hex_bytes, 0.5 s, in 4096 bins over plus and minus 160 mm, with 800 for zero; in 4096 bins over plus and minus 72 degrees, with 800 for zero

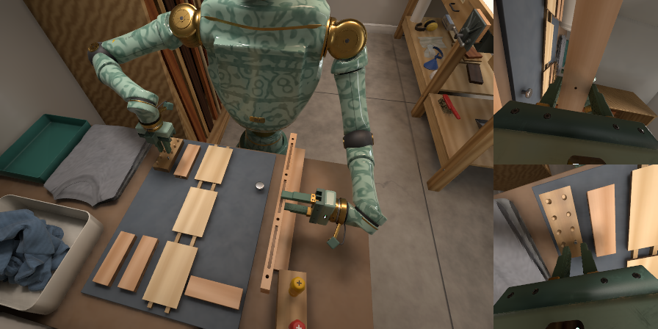R -315 678 580, 0 100 1, 97 0 -24, 20. L 84 607 327, -97 2 24, -2 -100 1, 50. Base. Camera 1569, -3 80 60, 100 3 0

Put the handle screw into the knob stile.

7E57F888F800800800D1F800800800800800800A47800800800
